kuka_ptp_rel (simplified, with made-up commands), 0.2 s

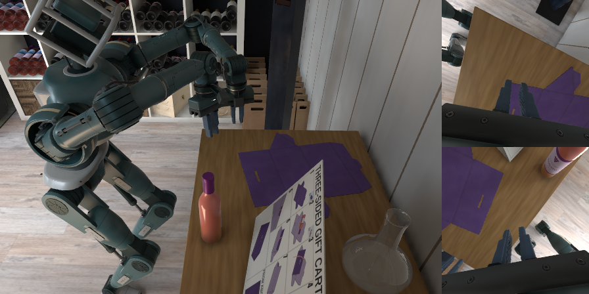R joints 128 19 -108 94 -65 90 -77, 443 -70 206, 12 -16 -98, -57 -82 6, 15. L joints 110 32 -105 92 -75 83 -14, 496 130 116, 4 -2 -100, 95 31 4, 16. Torso joints 318. Base. Camera 608 -882 834, -13 76 -64, 99 16 -1

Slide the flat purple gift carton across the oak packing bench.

R: PTP_REL {A1 -2.36, A2 -0.03, A3 -4.43, A4 -3.05, A5 -3.57, A6 -2.40, A7 2.80}
R: GRIP(0.0)
L: PTP_REL {A1 -1.58, A2 -2.07, A3 -0.35, A4 -3.53, A5 -0.23, A6 -0.23, A7 -1.49}
L: GRIP(0.0)
SET_torso({t1 1.1})
